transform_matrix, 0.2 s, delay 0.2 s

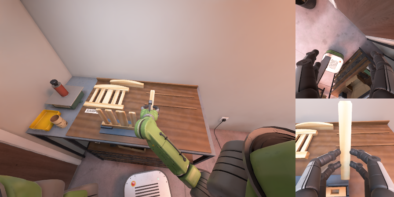R 473 -85 166, 76 -21 -62, -27 -96 0, 19, tips 19 -16 146, 18 19 146, -18 19 146, -18 -17 145. L 25 646 160, 0 0 -100, 92 39 -1, 126, tips 18 74 147, 18 -74 147, -18 -74 147, -18 74 147. Base. Camera 105 -9 744, 62 -10 -78, -15 -99 0
right matrix: 0.596 -0.272 0.756 0.473 -0.168 -0.962 -0.214 -0.085 0.785 0.000 -0.619 0.166; gripper: 0.019; thumb: 0.019 -0.016 0.146; index: 0.018 0.019 0.146; middle: -0.018 0.019 0.146; ring: -0.018 -0.017 0.145
left matrix: -0.387 0.922 -0.004 0.025 0.922 0.387 -0.004 0.646 -0.002 -0.005 -1.000 0.160; gripper: 0.126; thumb: 0.018 0.074 0.147; index: 0.018 -0.074 0.147; middle: -0.018 -0.074 0.147; ring: -0.018 0.074 0.147
base: 0.000 0.000 0.000

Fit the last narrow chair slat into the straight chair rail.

right matrix: 0.337 -0.271 0.902 0.415 -0.094 -0.963 -0.254 -0.063 0.937 0.001 -0.350 0.171; gripper: 0.004; thumb: 0.019 0.016 0.128; index: 0.018 -0.025 0.118; middle: -0.018 -0.025 0.117; ring: -0.018 0.025 0.119
left matrix: -0.387 0.922 -0.005 0.025 0.922 0.387 -0.004 0.645 -0.001 -0.006 -1.000 0.160
